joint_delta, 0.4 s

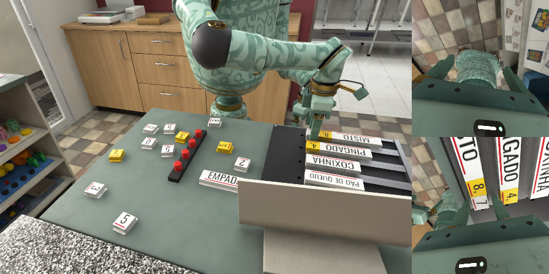R joints 84 39 -95 100 106 -95 66, 472 -179 896, 1 0 -100, 43 -90 1, 50. L joints 12 -1 -37 96 47 -126 82, 345 44 734, 0 0 -100, 0 -100 0, 110. Torso joints 343. Base. Camera 683 -794 1312, -60 55 -58, 71 70 -6

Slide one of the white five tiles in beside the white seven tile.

R508502501504509494503500 B500500500
